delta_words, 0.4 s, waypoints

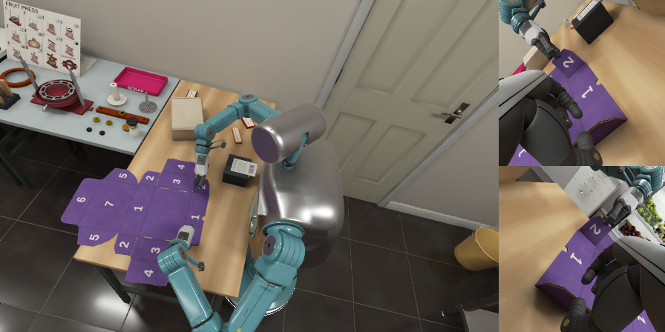R -43 1008 689, -2 99 -14, -7 -14 -99, 13, tips 17 27 103, 17 67 108, 6 43 74. L -65 1008 415, 0 99 13, -8 13 -99, 12, tips 16 -28 103, 17 -66 108, 6 -43 74. Base. Camera 1070, 13 77 62, 99 -16 0

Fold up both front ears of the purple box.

R left 4 down 2 near 55 tipnear 2 close 5t500505501i500501500m500500500 L right 5 down 2 away 56 tipaway 2 tipright 1 close 5t502495502i500500500m500500500 B500500500
